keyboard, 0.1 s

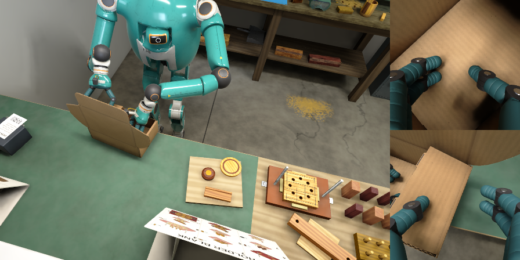R -357 848 732, -6 72 -69, -99 -10 -2, 68, tips 0 -43 146, 12 41 147, -12 41 147. L -222 940 671, -45 85 -28, -38 11 92, 35, tips 0 27 145, 12 -25 147, -12 -26 146. Base. Camera 962, 6 80 60, 100 -7 0

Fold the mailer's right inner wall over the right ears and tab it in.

R> f2 s1 i1 e1 x9 thumb 0 2 0 index 0 -1 0 middle 0 -1 0 L> z5
